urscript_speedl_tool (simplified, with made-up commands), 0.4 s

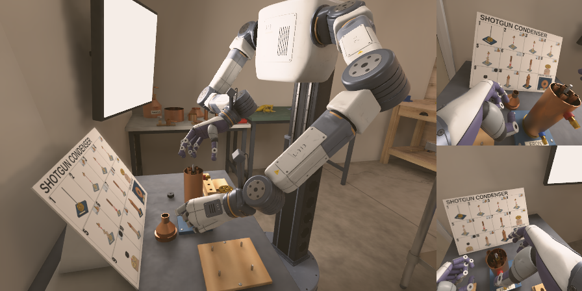R -54 252 677, -18 76 -62, -96 1 29, 87, tips 15 -4 125, 22 100 126, 5 97 126, -12 69 116, -26 80 111. L -55 369 553, -30 64 70, 92 0 39, 11, tips 18 -28 107, 18 -66 108, 6 -43 74, -10 -40 66, -21 -39 59. Base. Camera 464, 1 31 95, 100 -3 0

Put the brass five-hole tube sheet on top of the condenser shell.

right: speedl(in_tool([0.000, 0.000, 0.000, 0.00, 0.00, 0.00]), a=5)
right: rq_move(0)
right: set_thumb([0.000, -0.007, -0.002])
right: set_index([0.003, 0.012, -0.005])
right: set_middle([0.002, 0.013, -0.002])
right: set_ring([0.004, -0.029, -0.075])
right: set_little([0.005, -0.055, -0.109])
left: speedl(in_tool([0.000, 0.000, 0.000, 0.00, 0.00, 0.00]), a=5)
left: rq_move(224)
left: set_thumb([0.000, 0.000, 0.000])
left: set_index([0.000, 0.000, 0.000])
left: set_middle([0.000, 0.000, 0.000])
left: set_ring([0.000, 0.000, 0.000])
left: set_little([0.000, 0.000, 0.000])
set_base([0.000, 0.000, 0.000])
